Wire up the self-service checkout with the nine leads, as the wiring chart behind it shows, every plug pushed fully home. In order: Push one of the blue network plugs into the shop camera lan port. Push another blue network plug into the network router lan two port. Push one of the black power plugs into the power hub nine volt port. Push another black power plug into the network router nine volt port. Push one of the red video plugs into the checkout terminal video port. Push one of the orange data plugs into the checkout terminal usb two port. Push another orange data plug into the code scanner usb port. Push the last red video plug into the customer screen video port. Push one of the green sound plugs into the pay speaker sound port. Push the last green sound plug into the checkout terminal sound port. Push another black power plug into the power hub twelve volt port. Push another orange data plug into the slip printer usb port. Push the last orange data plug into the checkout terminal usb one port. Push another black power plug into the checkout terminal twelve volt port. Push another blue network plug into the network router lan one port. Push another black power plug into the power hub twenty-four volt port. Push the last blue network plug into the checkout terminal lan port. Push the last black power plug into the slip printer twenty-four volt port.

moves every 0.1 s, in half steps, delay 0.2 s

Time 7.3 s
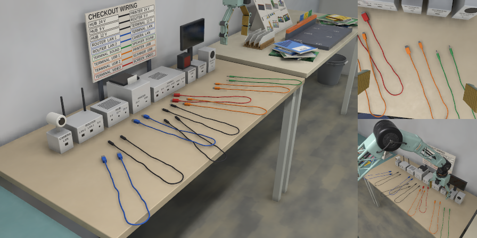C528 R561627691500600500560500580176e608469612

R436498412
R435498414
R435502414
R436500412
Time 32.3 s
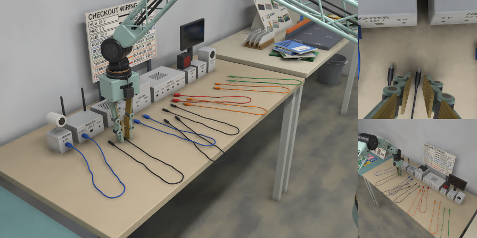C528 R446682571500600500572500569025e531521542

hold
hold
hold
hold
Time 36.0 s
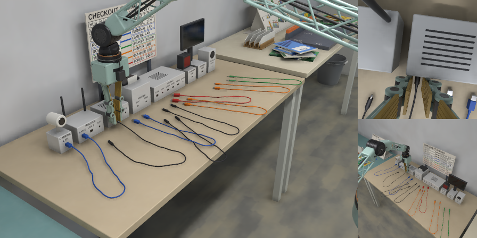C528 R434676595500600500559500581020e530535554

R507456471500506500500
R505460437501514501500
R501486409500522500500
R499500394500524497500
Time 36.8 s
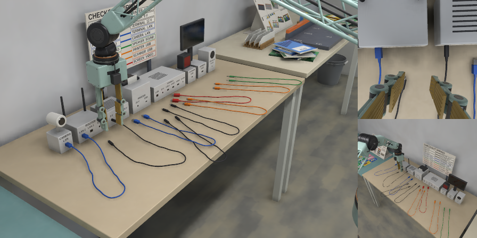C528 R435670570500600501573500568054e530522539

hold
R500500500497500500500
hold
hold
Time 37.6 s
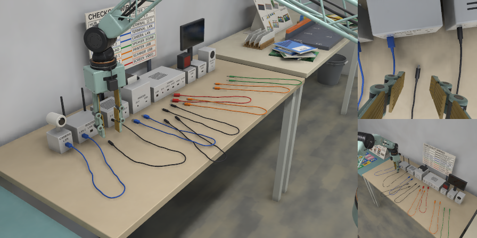C528 R435671561500600500578500562054e529521535

R500536500
R500526500
R500510500
hold
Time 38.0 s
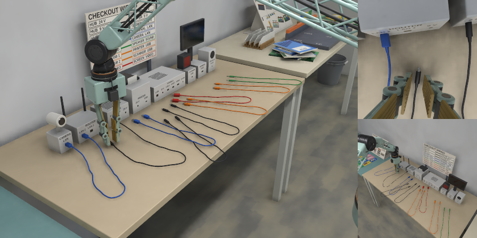C528 R435681561501600500578500562025e526527535

hold
R500500500500500500475
hold
hold
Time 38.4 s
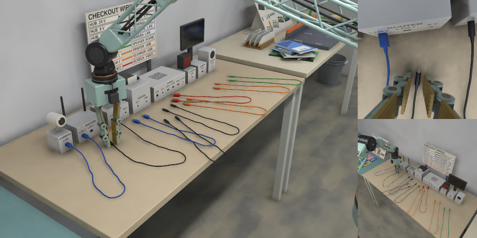C528 R435682561500600500578500562024e526527536

hold
hold
hold
hold
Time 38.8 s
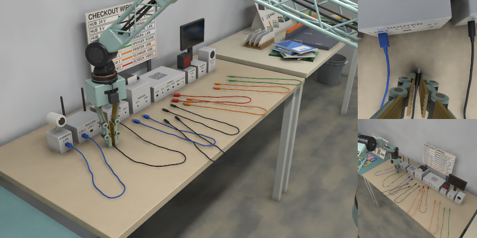C528 R435682561500600500578500562009e526528536

hold
R500474500
R499450504500498500500
R493444523500488500500
R483462549499478499500
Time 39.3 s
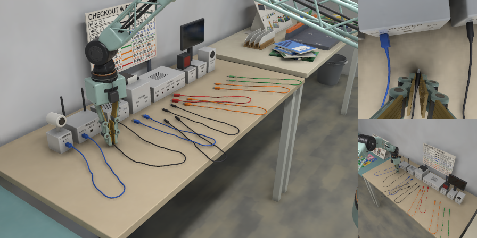C528 R435679561500600500578500562009e527526535

R475486566499470499500
R472506572500470500500
R474526555501476501500
R479530535501486501500
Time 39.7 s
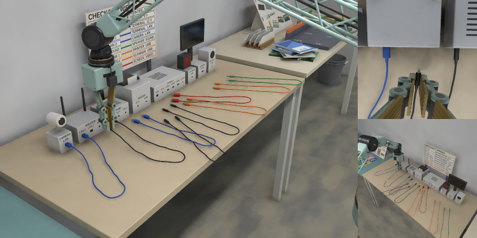C528 R431672572501600499566500575009e528526540

R487520515503494503500
hold
hold
hold
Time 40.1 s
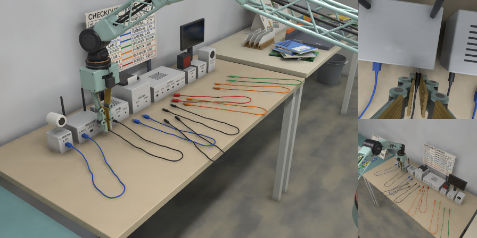C528 R427677579501600500559500581009e525537545

hold
R496502504
R492500506
R490502508
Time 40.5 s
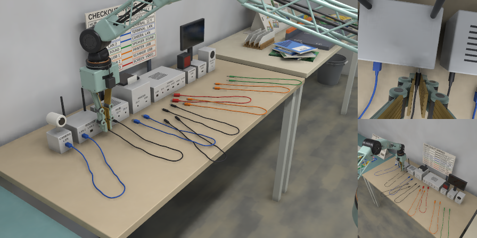C528 R427676579500600500559500581009e526536545

R490500508
R488500508
R484500512
R481500515
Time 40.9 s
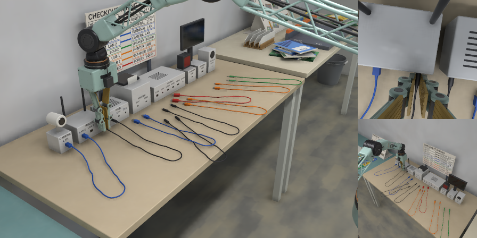C528 R425676580501600500559500581009e525539545

R479500514
R482500514
R484502512
R492502506
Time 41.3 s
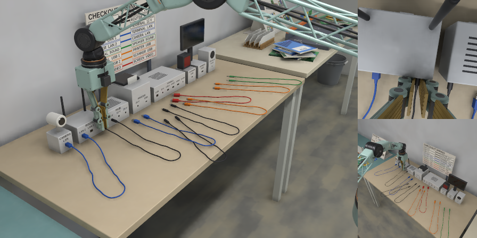C528 R424676581503600499559499581009e523544546

R500500500503500506510
R501500499
hold
hold
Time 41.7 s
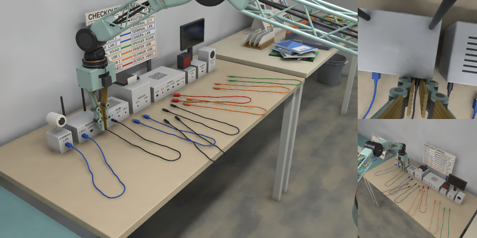C528 R424676581500600500559500581009e524541546

R501500499
hold
hold
hold
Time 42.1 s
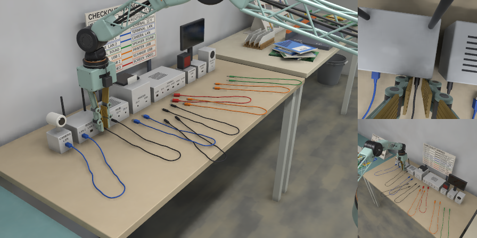C528 R424676581500600500559500581019e524540546

R509476505500498500535
R520456513
R542458540500494500500
R556484569499490499500
R567500587499490499500
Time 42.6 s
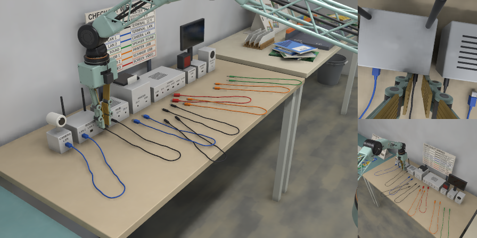C528 R426672582500600500558500581023e526535546

R567498587499490499500
R566498585499490499500
R566502585501490499500
R566500585501490499500
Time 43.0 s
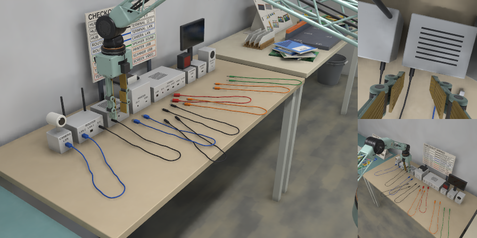C528 R440669599500600500552500586054e534527556

R566500585501488499500
R565502586501490499500
R566500585501490499500
R566500585500490497500
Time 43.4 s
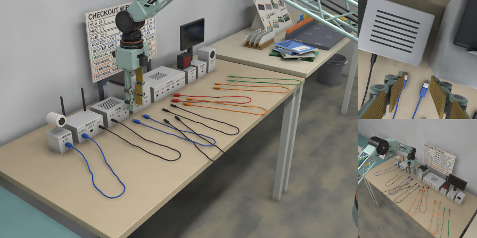C528 R454670617499600500544501590054e542523568

R566500585501490499500
R565500586501490499500
R566500585501490499500
R566502585501488499500
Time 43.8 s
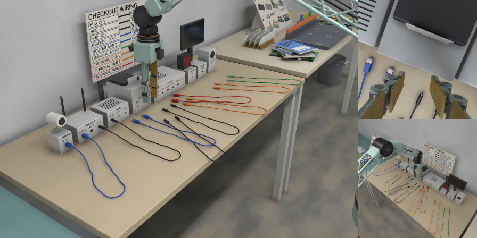C528 R469670636499600499537501593054e550521579

R566502585501488499500
R565502583501490499500
R562502581501492499500
R553500570501492499500
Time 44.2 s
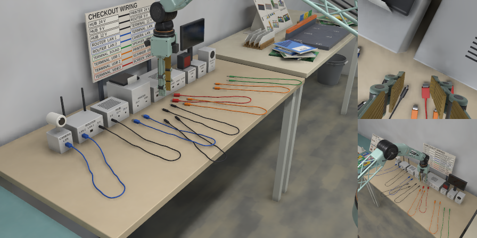C528 R483670654499600499529501596054e559521591

R539500552503494500500
R521500527504496498500
hold
hold
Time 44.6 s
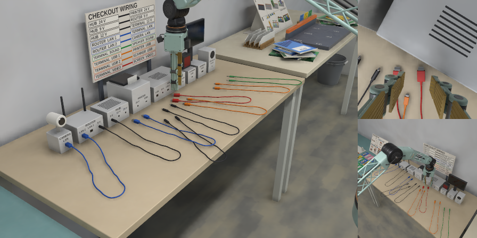C528 R495670669499600499523501597054e566523600

hold
R500500500500500500480
hold
hold
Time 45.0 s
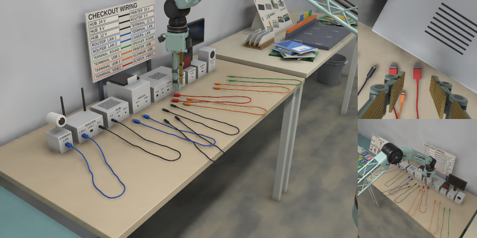C528 R496670670500600500522500598054e566522599

hold
hold
hold
R501502499
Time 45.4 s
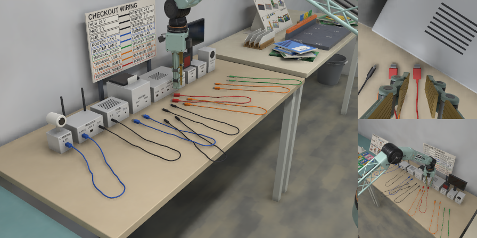C528 R496670670500600500522500598034e566522600

R501518499500492500500
R501534499500484500500
R501546501500482500500
R503544500500482500500
R503536500
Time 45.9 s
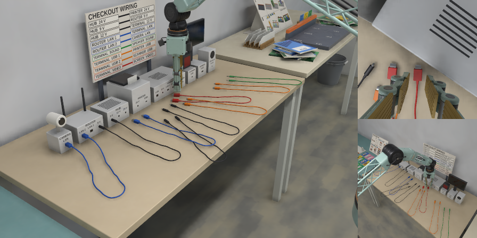C528 R496675670500600500514500599034e566524600

R500524500
R500510500
hold
hold
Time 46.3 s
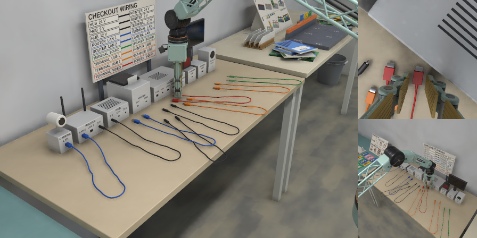C528 R496682670500600500508500600034e564529602

R500500500500500500466
hold
hold
hold
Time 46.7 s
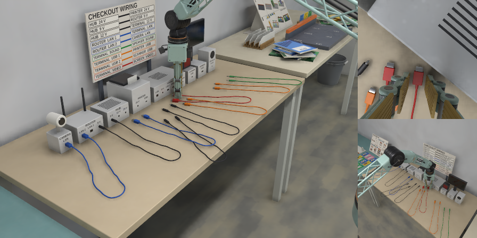C528 R497682670500600500508500600028e564529602

hold
hold
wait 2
R506488505500510500500
R512476514500522500500
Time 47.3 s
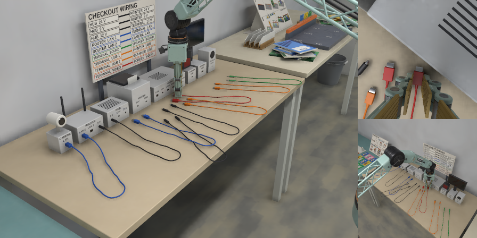C528 R497682670500600500508500600018e564530602

R516468518500530500500
R517474520500532500500
R518480522500532500500
R521488524500532500500
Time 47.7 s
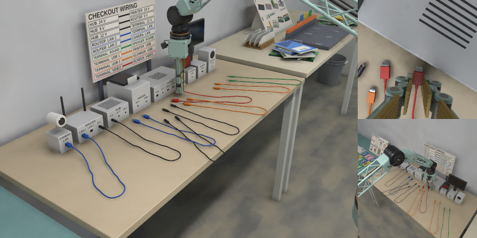C528 R499677673500600500525500597018e566527602

R521496527500532500500
R518500530501530499500
R509504529501526499500
R498506526501520499500
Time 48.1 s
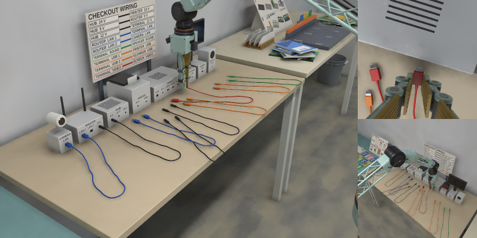C528 R504675679500600500548500588018e570526605

R497506516500510500500
R497502506
hold
hold
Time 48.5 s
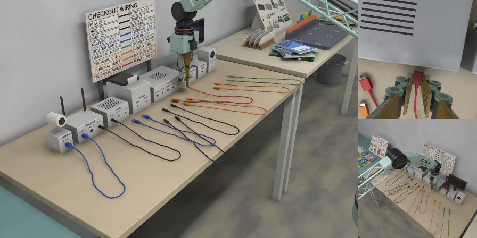C528 R504676683501600499558500581018e570530608

R497500503
R492500506
R490500508
R492500506
